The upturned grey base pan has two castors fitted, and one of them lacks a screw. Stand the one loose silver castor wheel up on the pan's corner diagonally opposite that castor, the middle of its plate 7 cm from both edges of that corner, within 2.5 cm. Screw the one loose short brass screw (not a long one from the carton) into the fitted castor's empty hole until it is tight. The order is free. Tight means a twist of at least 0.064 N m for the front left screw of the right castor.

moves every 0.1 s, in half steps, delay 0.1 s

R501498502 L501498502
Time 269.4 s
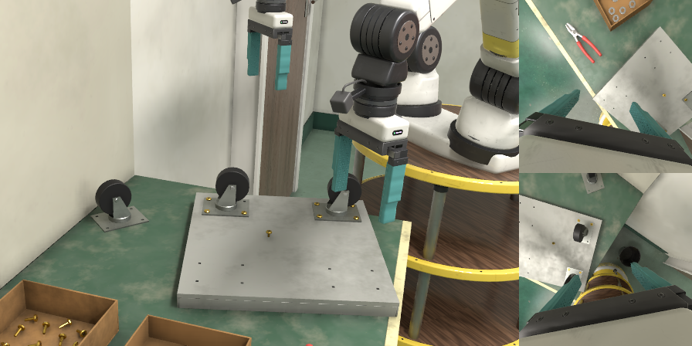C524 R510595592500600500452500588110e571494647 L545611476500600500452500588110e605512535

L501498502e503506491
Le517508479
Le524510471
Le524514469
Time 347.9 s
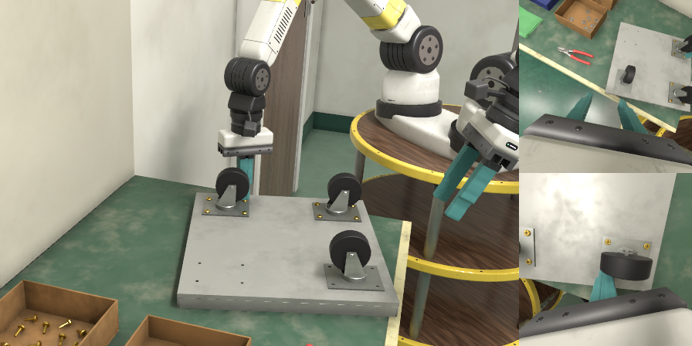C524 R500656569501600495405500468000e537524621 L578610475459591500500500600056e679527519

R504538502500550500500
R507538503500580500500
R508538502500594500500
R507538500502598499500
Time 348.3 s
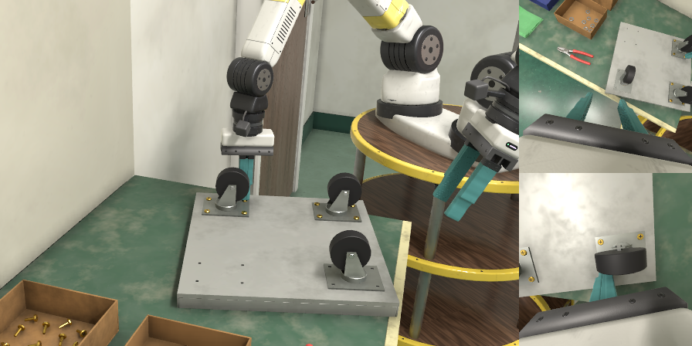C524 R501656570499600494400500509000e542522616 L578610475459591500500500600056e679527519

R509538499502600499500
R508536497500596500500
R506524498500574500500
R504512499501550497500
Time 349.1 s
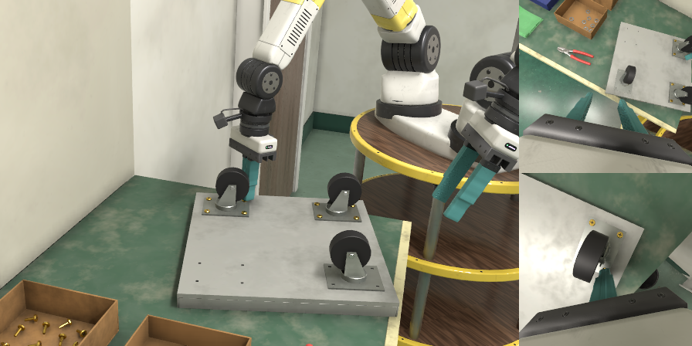C524 R503655568496600497439500579000e550521608 L578610475459591500500500600056e679526519

R496498508498438501500
R499498503498476501500
hold
hold
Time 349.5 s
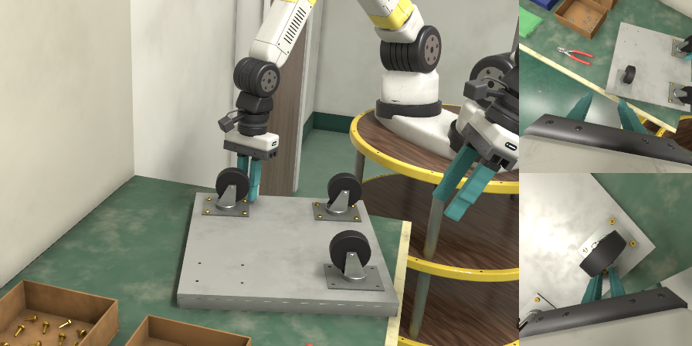C524 R502655569497600495415500553017e547520612 L578610475459591500500500600056e679526519

hold
hold
R498498504500452500483
R495498506500402500500
R490498507500384500500
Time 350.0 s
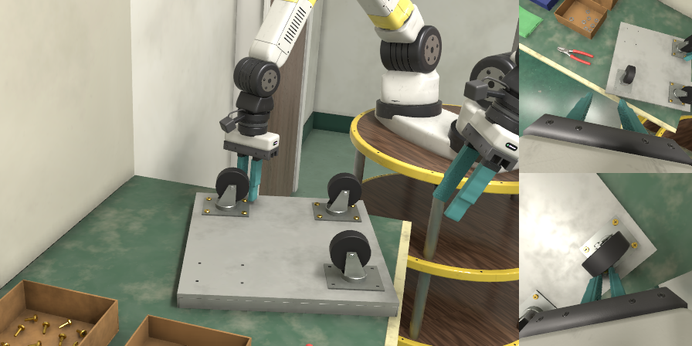C524 R502655569498600495405500531017e543521616 L578610475459591500500500600056e679526519

R492502503500396500500e463520531
R498514501500458500500
R503526501500526500500
R508528502500578500500
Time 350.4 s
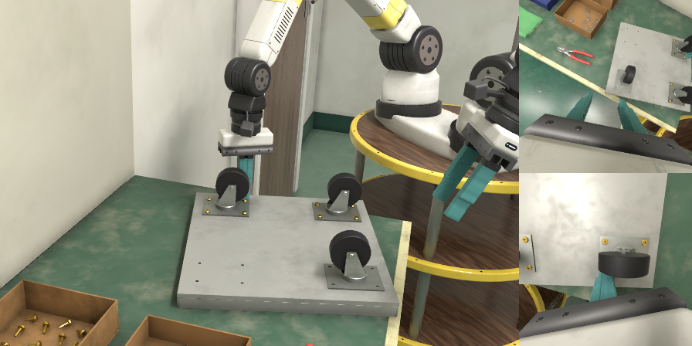C524 R500656570501600495402500481000e539523619 L578610475459591500500500600056e679526519

R510528500500608500500
R511528498500620500500
R509524496499618498500
R508512497499596498500
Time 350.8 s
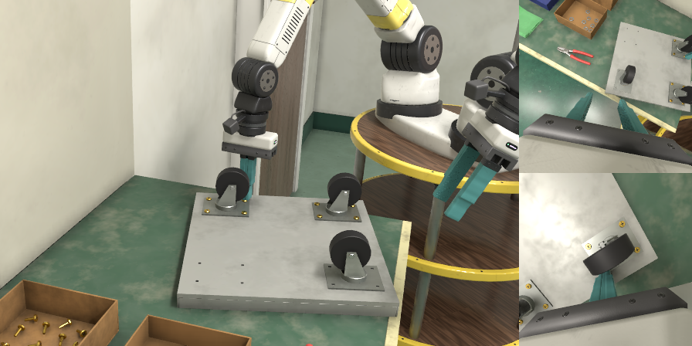C524 R502656569497600495416500554000e548521610 L578610475459591500500500600056e679527519

R505498497500562500517
R501496502500490500500
R499496506500430500500
R496496508498440501500
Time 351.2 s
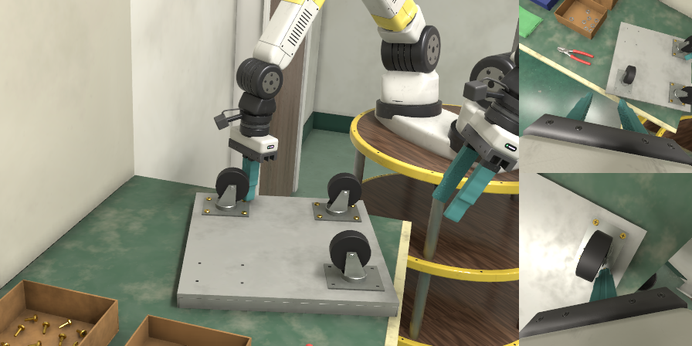C524 R502655568496600497433500574000e550521608 L578611475459591500500500600056e679526519

R499498503
R503498501500496500500
hold
hold
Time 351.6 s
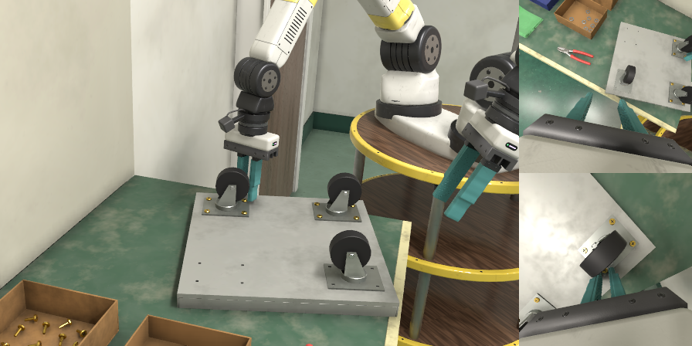C524 R502655569497600496415500553017e547520611 L578610475459591500500500600056e679526519

hold
R498498504500452500483
R495500506500402500500
R492500506500384500500
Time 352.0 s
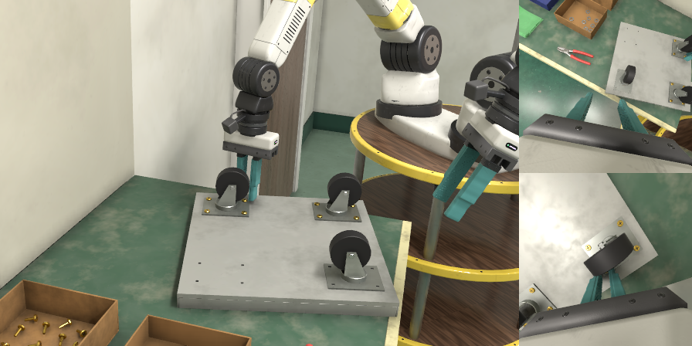C524 R501655570499600495402500520017e543521616 L578610475459591500500500600056e679526519

R494500502500392500500e461520534
R496512501500432500500e473522514
R498526501e482522495
R499532503499502498500e488520486
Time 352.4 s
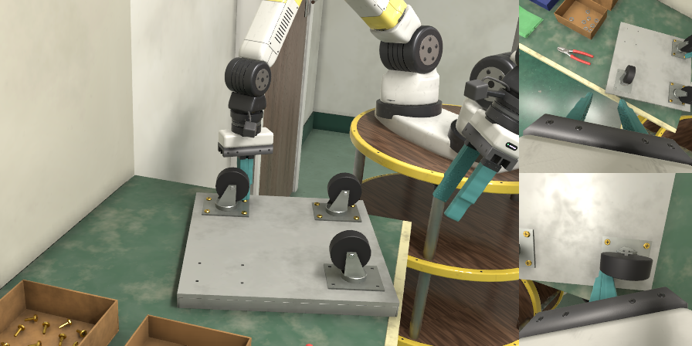C524 R500656569501600495405500468000e538524620 L578610475459591500500500600056e679526519

R502536503499518498500e494520480
R505538504500550500500e506512469
R507538503501580502500
R507536503502596499500
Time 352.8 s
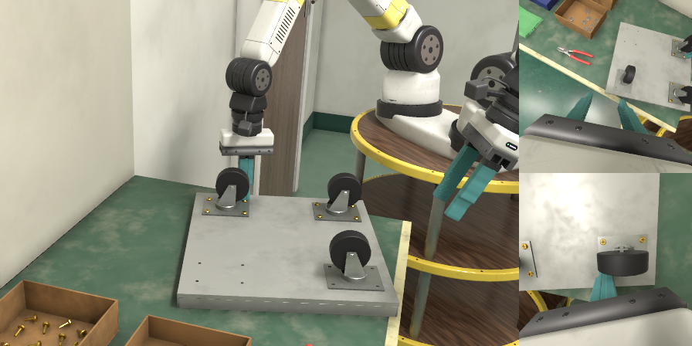C524 R501656569500600494400500500000e541523617 L578610475459591500500500600056e679527519

R508536502502598499500
R507536500502598499500
R507534500500596500500
R506524498500576500500
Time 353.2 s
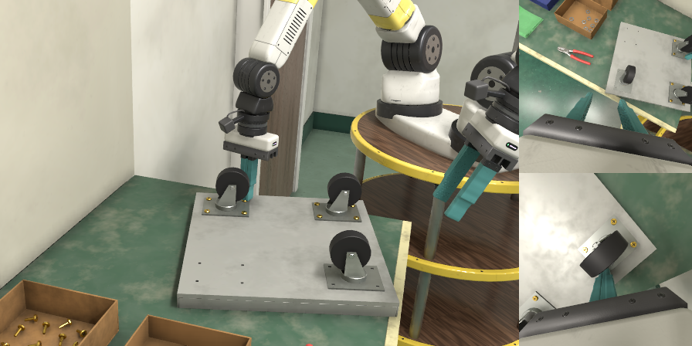C524 R502656569496600495424500565000e548521609 L578610475459591500500500600056e679527519

R504514499502552499500
R503504501500534500500
R503498501500516500517
R501496504500464500500
